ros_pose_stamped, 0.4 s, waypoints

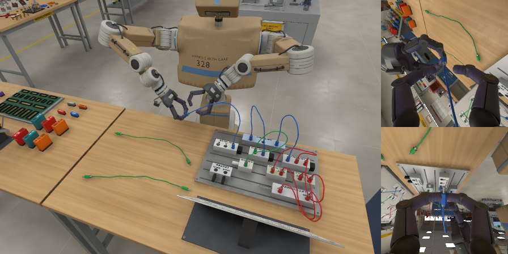R 382 -103 183, 5 62 -78, -100 8 0, 6, tips 0 -13 129, 0 10 130. L 367 -74 213, 41 -71 -57, 4 64 -76, 30, tips 0 24 130, 0 -23 131. Base. Camera 1178 94 871, -72 -16 -68, -18 98 -4
right_pose: {position: {x: 0.3818, y: -0.1028, z: 0.1827}, orientation: {x: -0.639, y: 0.695, z: 0.223, w: 0.244}}
right_gripper: {position: 0.0064}
right_thumb: {thumb_x: 0.0000, thumb_y: -0.0129, thumb_z: 0.1294}
right_index: {index_x: 0.0000, index_y: 0.0102, index_z: 0.1296}
left_pose: {position: {x: 0.3674, y: -0.0738, z: 0.2129}, orientation: {x: -0.070, y: 0.884, z: -0.416, w: 0.201}}
left_gripper: {position: 0.0303}
left_thumb: {thumb_x: 0.0000, thumb_y: 0.0237, thumb_z: 0.1298}
left_index: {index_x: 0.0000, index_y: -0.0232, index_z: 0.1305}
base: {forward: 0.0000, left: 0.0000, turn_left: 0.000}

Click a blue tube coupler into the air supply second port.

right_pose: {position: {x: 0.3814, y: -0.1028, z: 0.1829}, orientation: {x: -0.639, y: 0.695, z: 0.223, w: 0.244}}
right_gripper: {position: 0.0000}
right_thumb: {thumb_x: 0.0000, thumb_y: 0.0011, thumb_z: 0.1211}
right_index: {index_x: 0.0000, index_y: -0.0127, index_z: 0.1106}
left_pose: {position: {x: 0.3879, y: -0.1067, z: 0.1885}, orientation: {x: -0.068, y: 0.878, z: -0.433, w: 0.194}}
left_gripper: {position: 0.0302}
left_index: {index_x: 0.0000, index_y: -0.0241, index_z: 0.1305}
base: {forward: 0.0000, left: -0.0001, turn_left: 0.000}
